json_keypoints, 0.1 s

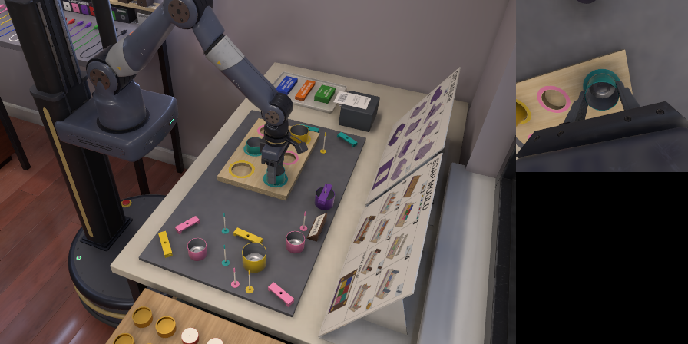R 574 5 56, 1 0 -100, 0 -100 0, 53. Base. Camera 915 -949 971, -29 69 -67, 92 38 0
{"arm": {"points": [573.6, 4.2, 176.1, 574.3, 41.2, 56.3, 574.5, -31.6, 55.9]}, "base": [0.0, 0.0, 0.000]}

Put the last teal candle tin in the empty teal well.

{"arm": {"points": [573.5, 4.2, 171.3, 574.2, 39.7, 51.5, 574.5, -30.2, 51.1]}, "base": [0.0, 0.1, 0.000]}
